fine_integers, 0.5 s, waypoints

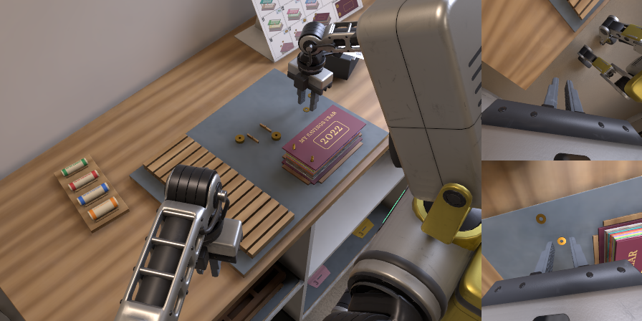R 496 -385 45, 0 0 -100, -99 12 0, 30. L 313 218 250, 0 0 -100, -91 -42 0, 14. Base. Camera 23 454 956, 42 -48 -77, -79 -61 -5
49551,-38466,4538,-20834,23474,1,3004,31291,21760,24957,-26465,16830,-9,1414,0,0,0

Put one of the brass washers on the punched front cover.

49641,-38267,3046,-20831,23470,3,3004,31303,21753,24974,-26466,16830,-9,1414,-1,-3,-2
